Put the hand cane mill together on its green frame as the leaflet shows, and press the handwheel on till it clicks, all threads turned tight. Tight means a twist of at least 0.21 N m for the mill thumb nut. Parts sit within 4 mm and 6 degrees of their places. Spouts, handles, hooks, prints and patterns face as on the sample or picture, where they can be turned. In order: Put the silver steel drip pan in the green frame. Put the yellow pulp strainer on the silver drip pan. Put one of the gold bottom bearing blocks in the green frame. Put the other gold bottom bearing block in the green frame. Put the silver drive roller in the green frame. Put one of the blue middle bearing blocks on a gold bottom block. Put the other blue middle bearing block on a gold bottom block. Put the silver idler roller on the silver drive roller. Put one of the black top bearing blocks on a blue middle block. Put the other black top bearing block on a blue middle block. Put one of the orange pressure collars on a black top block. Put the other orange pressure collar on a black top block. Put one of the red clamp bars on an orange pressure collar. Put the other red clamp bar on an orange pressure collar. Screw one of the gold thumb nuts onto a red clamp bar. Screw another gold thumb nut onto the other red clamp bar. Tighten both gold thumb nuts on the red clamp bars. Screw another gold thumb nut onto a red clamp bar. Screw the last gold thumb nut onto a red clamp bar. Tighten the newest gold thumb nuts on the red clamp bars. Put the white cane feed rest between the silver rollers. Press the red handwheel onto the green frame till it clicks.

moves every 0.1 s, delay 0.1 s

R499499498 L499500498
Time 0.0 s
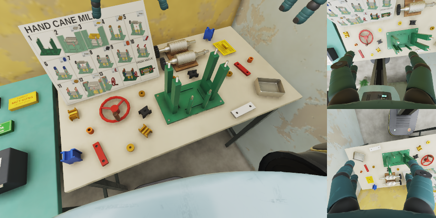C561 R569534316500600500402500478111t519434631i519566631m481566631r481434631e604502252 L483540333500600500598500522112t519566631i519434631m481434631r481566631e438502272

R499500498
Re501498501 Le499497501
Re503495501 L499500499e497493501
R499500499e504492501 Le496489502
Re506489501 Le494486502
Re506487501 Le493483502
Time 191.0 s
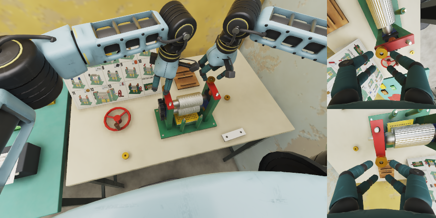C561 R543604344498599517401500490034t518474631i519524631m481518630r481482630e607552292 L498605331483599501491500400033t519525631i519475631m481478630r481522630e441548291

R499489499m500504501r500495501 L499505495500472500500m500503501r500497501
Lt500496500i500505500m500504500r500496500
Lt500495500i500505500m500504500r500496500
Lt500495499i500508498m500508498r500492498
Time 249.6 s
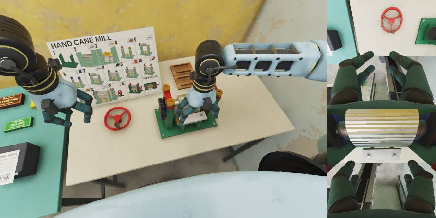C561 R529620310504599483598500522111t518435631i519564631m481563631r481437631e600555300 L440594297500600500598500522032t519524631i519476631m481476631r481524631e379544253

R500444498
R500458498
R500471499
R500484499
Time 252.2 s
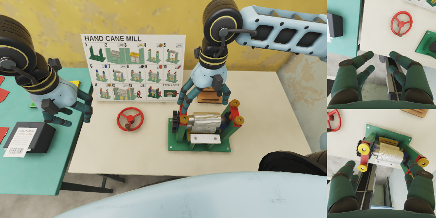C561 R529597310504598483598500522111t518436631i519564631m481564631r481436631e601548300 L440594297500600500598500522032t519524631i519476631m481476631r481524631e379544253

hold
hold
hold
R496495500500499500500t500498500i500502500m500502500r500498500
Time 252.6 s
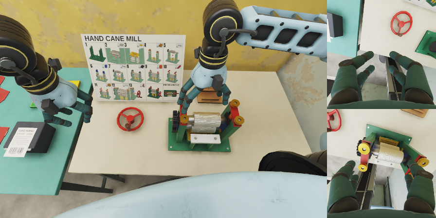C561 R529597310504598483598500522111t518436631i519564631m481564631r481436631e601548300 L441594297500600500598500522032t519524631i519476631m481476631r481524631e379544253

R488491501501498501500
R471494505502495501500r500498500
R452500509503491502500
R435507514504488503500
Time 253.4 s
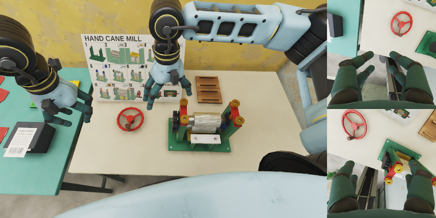C561 R500599317503599489592502539111t518434631i519566631m481566631r481434631e577548313 L441594297500600500598500522032t519524631i519476631m481476631r481524631e379544253

R422530515507486503500
R429541514506487503500
R438553512506489503500
R453563509505491503500
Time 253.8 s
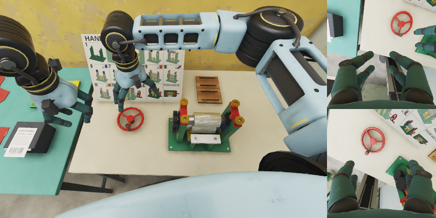C561 R475610323502600495585500553111t518434631i519566631m481566631r481434631e552551317 L441594297500600500598500522032t519524631i519476631m481476631r481524631e379544253

R467567507504493503500
R481560504
R491548502
R497534500
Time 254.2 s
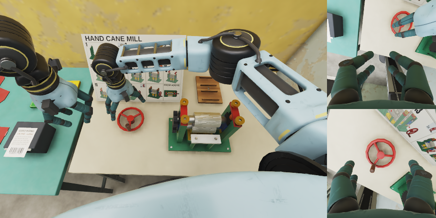C561 R464630325501600498580500559111t518434631i519566631m481566631r481434631e538560314 L441594297500600500598500522032t519524631i519476631m481476631r481524631e379544253

R500523500
R501513499
hold
hold
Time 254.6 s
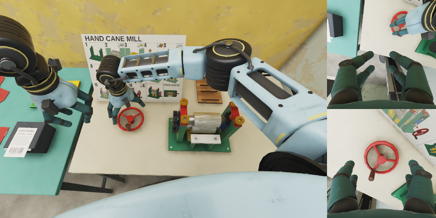C561 R463638326500600499580500560111t518434631i519566631m481566631r481434631e536565313 L441594297500600500598500522032t519524631i519476631m481476631r481524631e379544253

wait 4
R502500499
hold
hold
R502499499
hold
hold
hold
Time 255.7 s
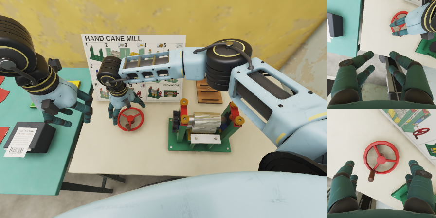C561 R463638325500600500580500560111t518434631i519566631m481566631r481434631e537565313 L441594297500600500598500522032t519524631i519476631m481476631r481524631e379544253

Rt500498499i500502499m500502499r500499499
Rt500491496i500509496m500509496r500491496
Rt500481489i500519489m500519489r500481489
Rt500476485i500524485m500524485r500476485
Rt500481486i500520485m500520485r500479485
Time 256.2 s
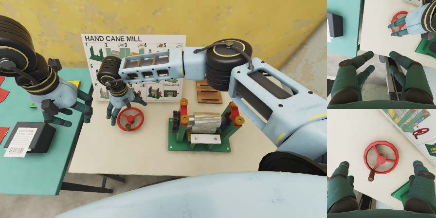C561 R463638325500600500580500560111t518425627i519574627m481574627r481426627e537565313 L441594297500600500598500522032t519524631i519476631m481476631r481524631e379544253

hold
Rm500506495r500494495
hold
hold
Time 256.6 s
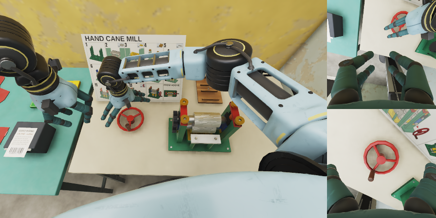C561 R463638325500600500580500560111t518406613i519592615m481592615r481406613e537565313 L441594297500600500598500522032t519524631i519476631m481476631r481524631e379544253

R501507499501499500500t500513508i500487508m500487508r500513508
R501516499t500513509r500514509
R501529499t500513508i500487508
R500537499500499500500t500505503i500496502m500490506r500510506
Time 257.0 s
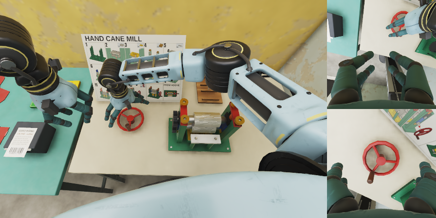C561 R463641326500600500580500560111t518417621i519581622m481584620r481416620e536566312 L441594297500600500598500522032t519524631i519476631m481476631r481524631e379544253

R501540500t500504503i500496503m500495503r500504503
R501538499t500504502m500495503r500505503
R501529499t500504502i500495503m500496502r500505502
R501519499t500505503i500495503m500496503r500505503
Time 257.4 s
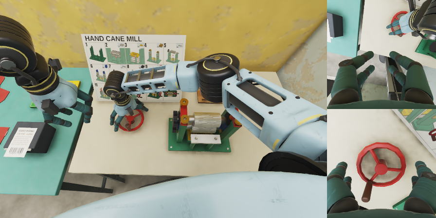C561 R463652326501600500579500561111t518422624i519577624m481578624r481422624e533572309 L441594297500600500598500522032t519524631i519476631m481476631r481524631e379544253

R501510499t500510507i500487506m500489507r500511507
Rt500510506m500490506r500509506
Rt500512504i500489504m500488504r500511504
Rt500502501i500502500m500497501r500501501
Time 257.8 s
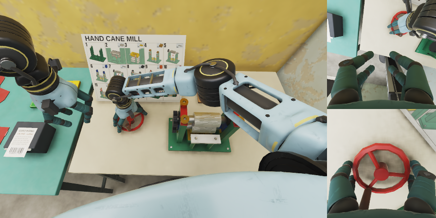C561 R463658325500600500579500561111t518431630i519568629m481569630r481431629e532574308 L441594297500600500598500522032t519524631i519476631m481476631r481524631e379544253

Rt500506502i500493503m500491503r500508503
Rt500511504i500483505m500483506r500516505
Rt500516505i500476506m500477507r500523506
Ri500478506
hold
R501500499i500480505
R501495499t500514504r500520505
R501486499
R501470500
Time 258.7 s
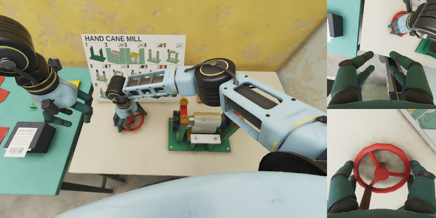C561 R463657326500600500579500561111t518434630i519568629m481568630r481433630e532574308 L441594297500600500598500522032t519524631i519476631m481476631r481524631e379544253

R501453499
R502436499
R503424499
R505418499500504501500
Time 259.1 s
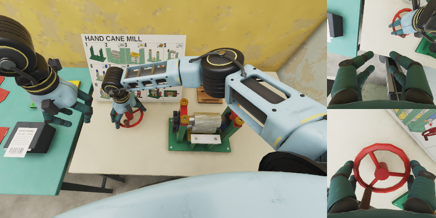C561 R463645325500600500579500561111t518434631i519568629m481568630r481434630e535568311 L441594297500600500598500522032t519524631i519476631m481476631r481524631e379544253

R509417498500509503500
R520420496499520506500
R531425495498531510500
R541436494496541513500
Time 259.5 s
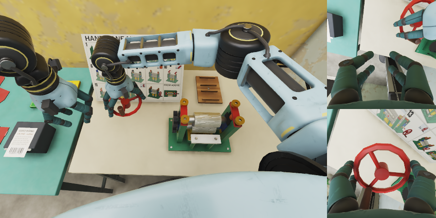C561 R464622325498600501583501556111t518434631i519568629m481568630r481434630e543556316 L441594297500600500598500522032t519524631i519476631m481476631r481524631e379544253

R547447493494546515500
R550459492491549516500
R550468492488550517500
R550475492485550517500i500479506r500519505
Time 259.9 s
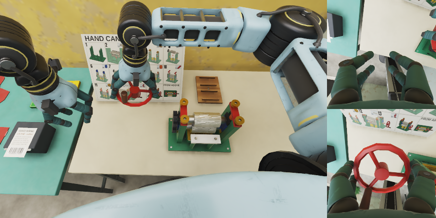C561 R478600323480598502598520507111t518434631i519568629m481568630r481434630e565550316 L441594297500600500598500522032t519524631i519476631m481476631r481524631e379544252

R549479492483549516500
R549483492481548516500
R549486492479547516500
R549488492477546517500
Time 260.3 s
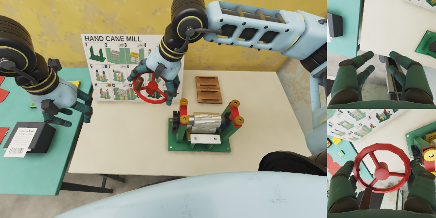C561 R494592321462592502580534451111t518434631i519568629m481568630r481434630e589552308 L441594297500600500598500522032t519524631i519476631m481476631r481524631e379544252

R549489492475545517500t500513504i500478506
R549491492473544517500
R549492492471542517500
R548492492469541517500
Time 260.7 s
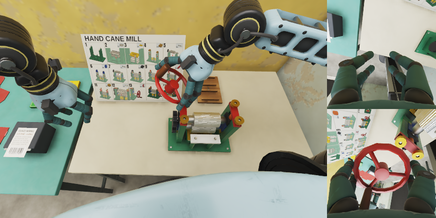C561 R509589318445584502537527411111t518434631i519568629m481568630r481434630e610552290 L440594297500600500598500522032t519524631i519476631m481476631r481524631e379544253

R548493492467540517500
R548493492465538517500
R548493493463536518500e516486432
R548493493462534518500e509490438
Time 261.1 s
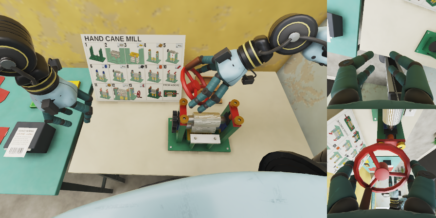C561 R524586316431572503491495401111t518434631i519568629m481568630r481434630e622548266 L440594298500600500598500522032t519524631i519476631m481476631r481524631e379544253

R548493494460533518500
R548494493459531518500
R548495493457529518500
R548496493456527518500
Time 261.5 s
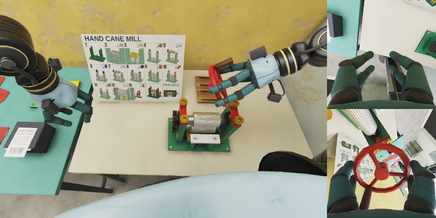C561 R539584313418557503462450422111t518434631i519568629m481568630r481434630e624544246 L440594298500600500598500522032t519524631i519476631m481476631r481524631e379544253

R547497493455524518500
R548499492454522518500e497495483
R548502492453520518500
R548505492452517518500
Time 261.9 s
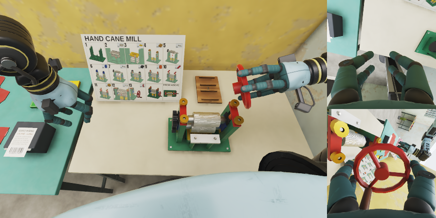C561 R555583311409540503461413470111t518434630i519568629m481568630r481433630e622541237 L440594298500600500598500522032t519524631i519476631m481476631r481524631e379544253

R547508492451515518500
R547513493451512518500i500477506r500518505
R547520493450510517500
R546532493451508517500
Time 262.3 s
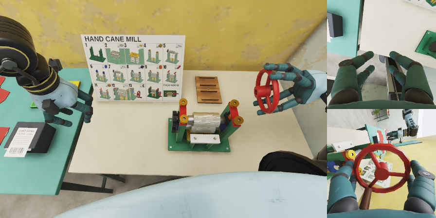C561 R570585309402522504480406527111t518434630i519568630m481568630r481433630e622540238 L440594298500600500598500522032t519524631i519476631m481476631r481524631e378544253

R543545493453506516500
R535560494462503513500
R524572495473501509500
R513580496484500505500
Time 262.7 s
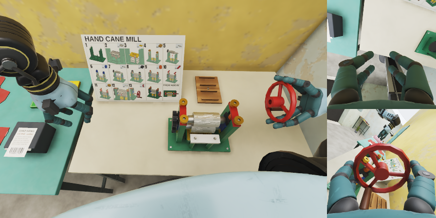C561 R584598307400504504500430572111t518434630i519568630m481568630r481433630e623544250 L440594298500600500598500522032t519524631i519476631m481476631r481524631e378544253

R505582497
R500576497
R497566497
R495552497
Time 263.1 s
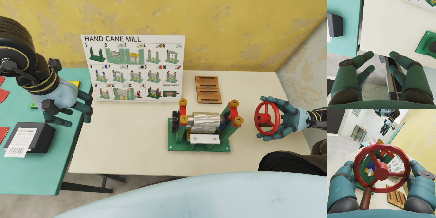C561 R588623306400499504504441581111t518434630i519568630m481568630r481433630e619559270 L440594298500600500598500522032t519524631i519476631m481476631r481524631e378544253

R493539497
R489524498
R487513499
R488505499
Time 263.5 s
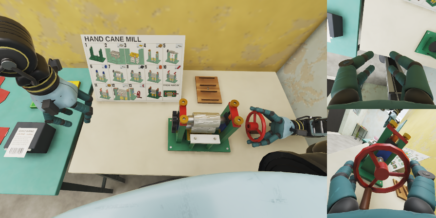C561 R587637306400499504504441581111t518434630i519567630m481568630r481433630e613572277 L440594297500600500598500522032t519524631i519476631m481476631r481524631e378544253

R492501499
R495500499
R497499499
hold
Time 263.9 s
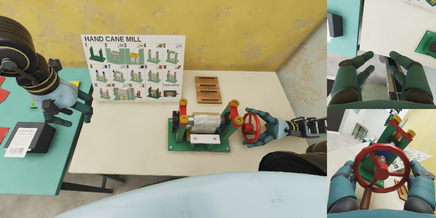C561 R583639306400500504503441581111t518434630i519567630m481568630r481433630e613572277 L440594298500600500598500522032t519524631i519476631m481476631r481524631e378544253

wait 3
R499499499
R498499499
R497499499
Ri500476506r500518505
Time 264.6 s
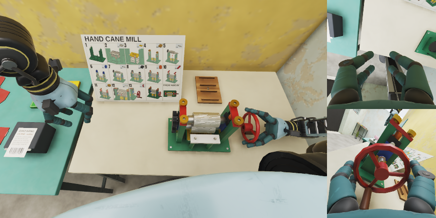C561 R583640306400500504503441581111t518434630i519567630m481568630r481433630e613572277 L440594298500600500598500522032t519524631i519476631m481476631r481524631e378544253

hold
hold
R493498498
R487498498
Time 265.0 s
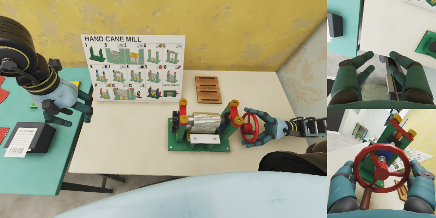C561 R582640306400500504503441581111t518434630i519567630m481568630r481433630e613572277 L440594298500600500598500522032t519524631i519476631m481476631r481524631e378544253

R483498498
R482499499
R485499499
R487499499
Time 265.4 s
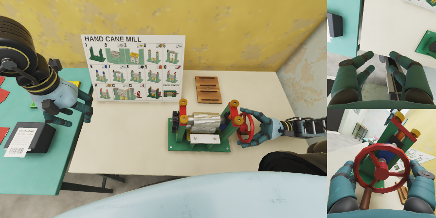C561 R577639306400500504503441581111t518434630i519567630m481568630r481433630e614570277 L440594298500600500598500522032t519524631i519476631m481476631r481524631e378544253

R489499499
R488498499
R487499499
R487499499
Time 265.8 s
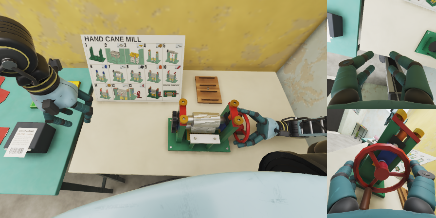C561 R573639306400500504503441581111t518434630i519567630m481568630r481433630e614569277 L440594298500600500598500522032t519524631i519476631m481476631r481524631e378544253

hold
R495499499
hold
hold
